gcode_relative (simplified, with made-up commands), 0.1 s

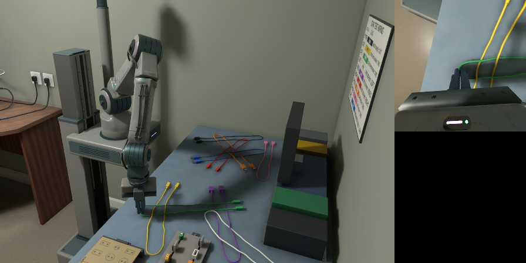R 377 -349 13, -2 4 -100, 89 46 0, 3. Base. Camera 837 -1074 710, -31 85 -43, 93 36 3

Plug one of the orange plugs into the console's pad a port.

G91 G1 X-10.5 Y-5.8 Z-2.2 A0.2 B-0.3 C0.1 S0.0
